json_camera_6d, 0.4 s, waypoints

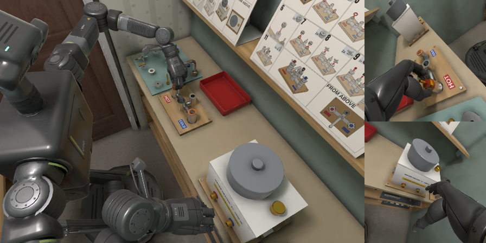R 8 246 556, 2 57 82, 99 -15 8, 96, tips 15 -12 123, 21 106 124, 4 106 125, -13 107 122, -28 104 102. L -32 -176 1016, 2 57 82, -49 -71 51, 26, tips 15 -24 125, 23 -64 126, 6 -65 125, -10 -40 66, -22 -39 60. Base. Camera 834, -2 -57 -82
{"right": {"position": [0.008, 0.246, 0.556], "rotation": [-0.169, -0.810, 0.561, 0.986, -0.148, 0.083], "gripper": 0.096, "thumb": [0.015, -0.012, 0.123], "index": [0.021, 0.106, 0.124], "middle": [0.004, 0.106, 0.125], "ring": [-0.013, 0.107, 0.122], "little": [-0.028, 0.104, 0.102]}, "left": {"position": [-0.032, -0.176, 1.016], "rotation": [-0.872, 0.411, -0.267, -0.490, -0.710, 0.506], "gripper": 0.026, "thumb": [0.015, -0.024, 0.125], "index": [0.023, -0.064, 0.126], "middle": [0.006, -0.065, 0.125], "ring": [-0.010, -0.040, 0.066], "little": [-0.022, -0.039, 0.060]}, "base": [0.000, 0.000, 0.000]}

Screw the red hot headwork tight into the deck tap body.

{"right": {"position": [0.008, 0.246, 0.556], "rotation": [-0.169, -0.810, 0.561, 0.986, -0.148, 0.082], "gripper": 0.096, "thumb": [0.015, -0.012, 0.123], "index": [0.021, 0.106, 0.124], "middle": [0.004, 0.106, 0.125], "ring": [-0.013, 0.107, 0.122], "little": [-0.028, 0.104, 0.102]}, "left": {"position": [-0.033, -0.177, 1.017], "rotation": [-0.908, 0.354, -0.226, -0.419, -0.740, 0.526], "gripper": 0.007, "thumb": [0.017, -0.047, 0.118], "index": [0.022, -0.053, 0.123], "middle": [0.006, -0.054, 0.121], "ring": [-0.010, -0.040, 0.063], "little": [-0.021, -0.039, 0.058]}, "base": [0.000, 0.000, 0.000]}
